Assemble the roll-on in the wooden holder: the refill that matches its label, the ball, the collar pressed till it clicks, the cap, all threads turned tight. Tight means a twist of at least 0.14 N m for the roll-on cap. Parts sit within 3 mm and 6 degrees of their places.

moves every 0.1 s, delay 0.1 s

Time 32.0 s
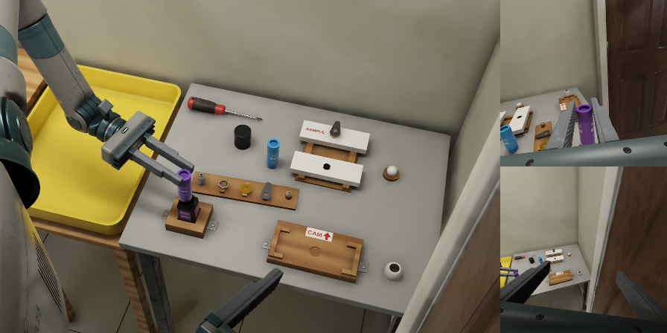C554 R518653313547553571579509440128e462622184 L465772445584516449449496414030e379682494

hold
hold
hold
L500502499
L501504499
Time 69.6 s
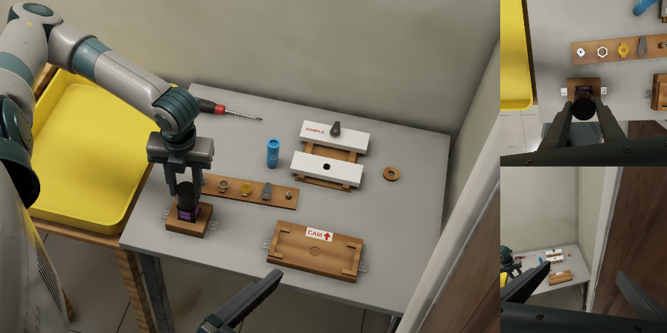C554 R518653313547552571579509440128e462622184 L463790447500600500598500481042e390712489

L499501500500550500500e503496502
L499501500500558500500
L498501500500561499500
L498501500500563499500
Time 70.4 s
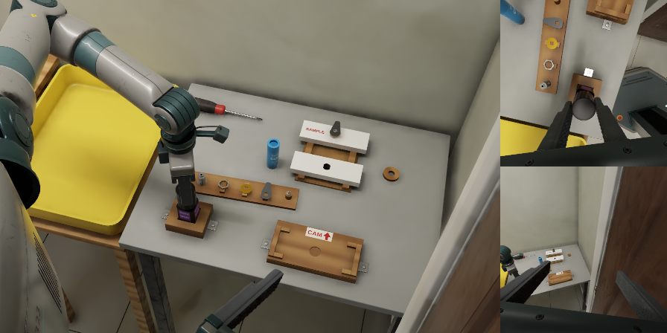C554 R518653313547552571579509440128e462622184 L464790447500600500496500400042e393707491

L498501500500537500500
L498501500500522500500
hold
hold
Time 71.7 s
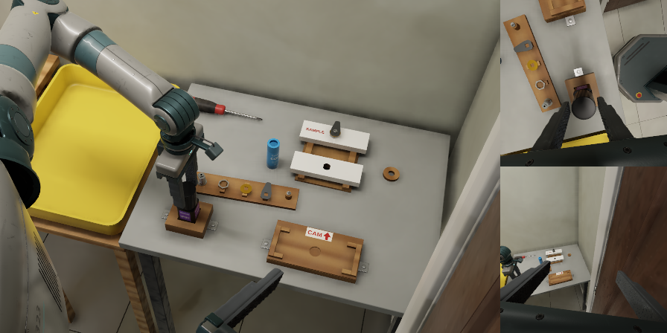C554 R518653313547552571579509440128e462622184 L463790447500600500464500407053e393706492

L499499499500450500500
L499499499500439500500e496509497
L499499499500434500500
L499499500500432500500
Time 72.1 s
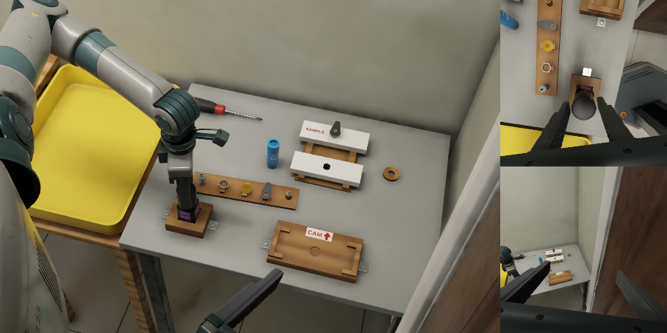C554 R518653313547552571579509440128e462622184 L463790447500600500515500401053e393708491

L499499500500432500500
L499500500500431500500
L499500499501431500500e496515494
L499500499501431500500
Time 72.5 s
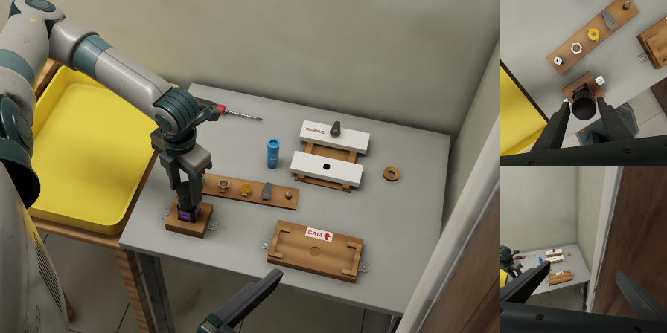C554 R518653313547552571579509440128e462622184 L463790447500600499587500451053e391711490

L499499499500432500500
L499499500500431500500
L499499500500431500500e495519491
L499500500500431501500
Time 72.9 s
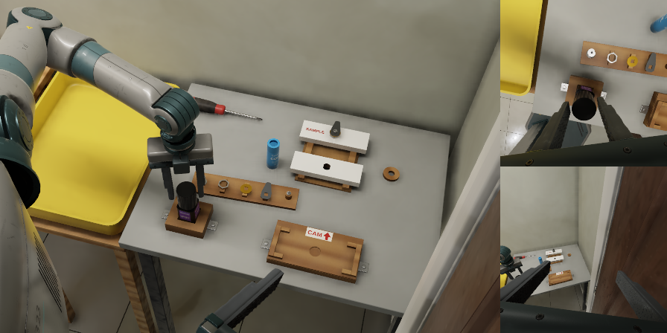C554 R518653313547552571579509440128e462622184 L463790446500600500595500530053e389716487

L499499500500432501500
L499499500500432501500
L499499499501431500500e494527485
L499500499501431500500
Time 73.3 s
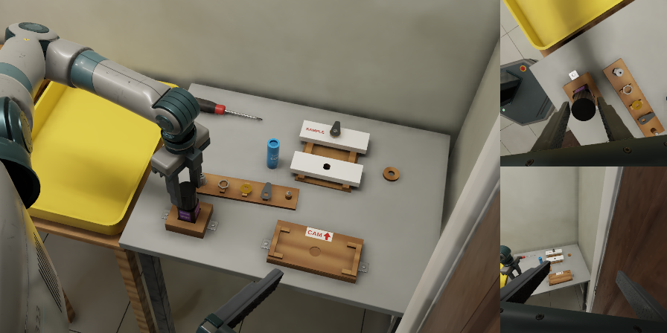C554 R518653313547552571580509440128e462622184 L463790447500600499543501590053e387724483

L499500499501431500500
L499500500500432500500e496534478
L499499500500432500500
L499499499500431500500
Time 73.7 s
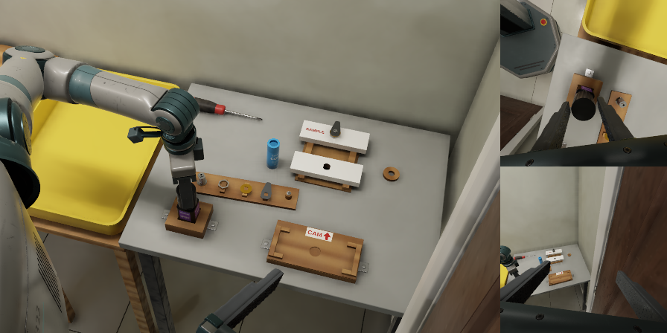C554 R518653313547552571579509440128e462622184 L463790447500600500464500593053e385735476

L499499499500431500500
L499500500501431501500e503541465
L499500500501432501500
L500500500501432501500e506533469
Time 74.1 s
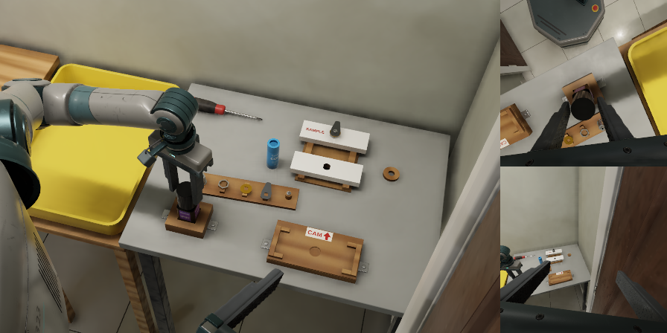C554 R518653313547552571579509440128e462622184 L463790447500600499411500546053e384745469

L499499499501433500500e504518482
L499499500501440500500e501504496
L499499500500451500500e499495506
L499500500500467500500e499492509
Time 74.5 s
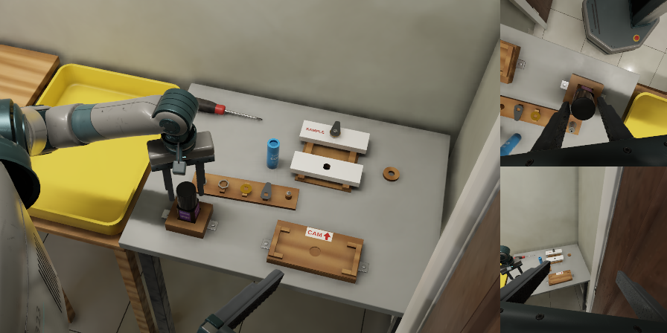C554 R519653313547552571579509440128e462622184 L463790446500600500405500469053e386753460

L499500500500482500500
L499499500
hold
L499499499500500500483
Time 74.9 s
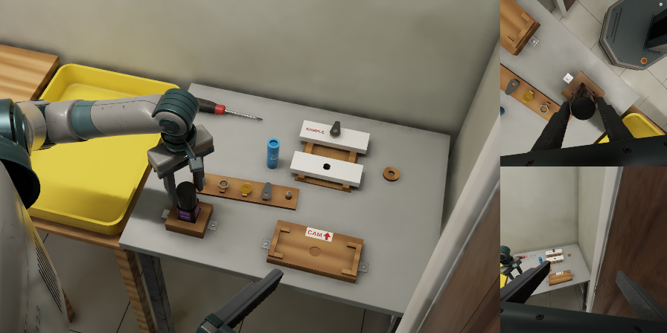C554 R518653313547552571579509440128e462622184 L463790447499600500418500442053e385751463

hold
hold
hold
L500499500500507499494e498489511
L500499500500518499500e497471527
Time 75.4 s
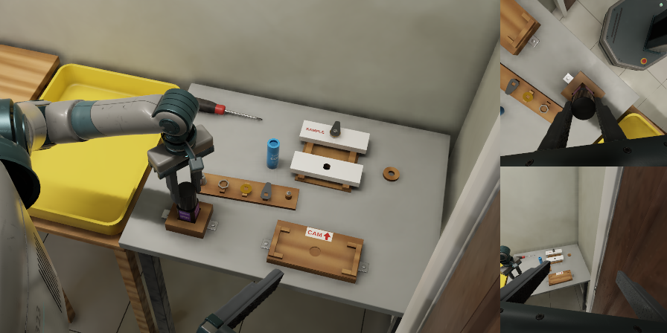C554 R519653313547552571579509440128e462622184 L463790446499600500418499442042e385752463

L500499500500532499500e498453541
L499499500500544500500
L499500500500552500500
L499500500500559500500
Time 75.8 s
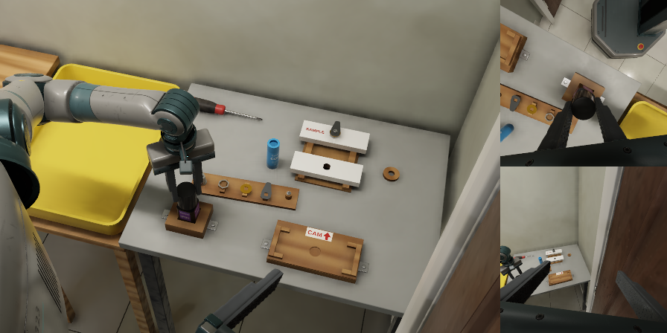C554 R518653313547552571579509440128e462622184 L463790446500600500405500470042e385739473

L499500500500562500500
L499499500499564500500
L499499500499565500500
L499500499499565500500
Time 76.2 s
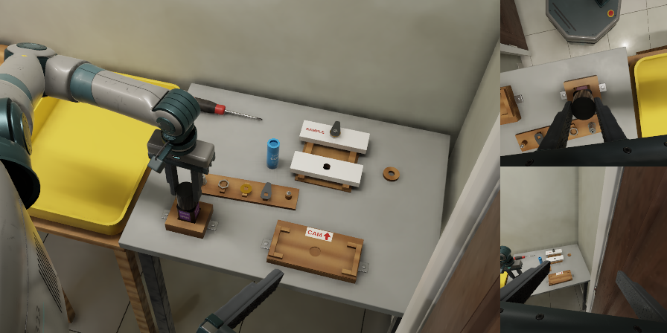C554 R519653313547552571579509440128e462622184 L464790447500600500408499540042e386728481

L499499499500565500500
L498499499500565500500
L498499499499565500500
L498500499499565500500
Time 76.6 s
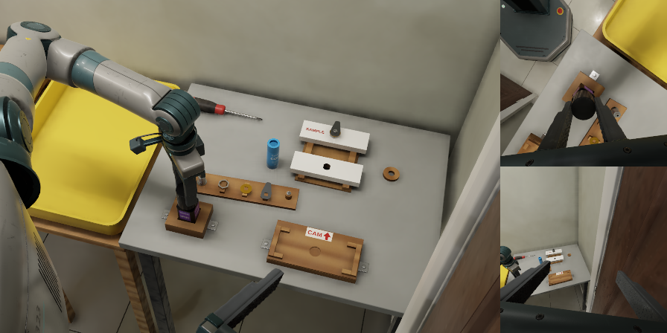C554 R519653313547552571579509440128e462622184 L464791447500600501472499596042e389718487

L498500499499565500500
L498500499500565501500
L498500500500565501500
L498500500500564501500
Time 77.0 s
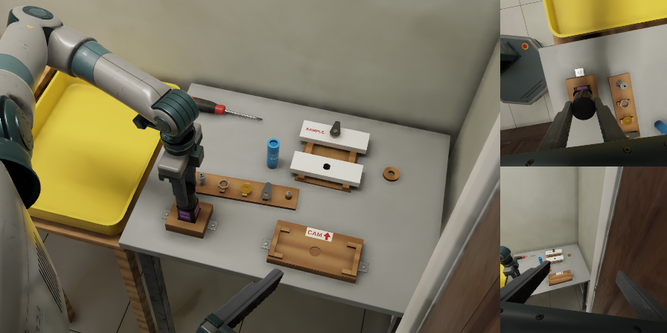C554 R518653313547552571579509440128e462622184 L464791447501600500547499588042e391712489

L498500500499564501500
L498500500500565501500
L498500500500565501500
L498500500500565501500
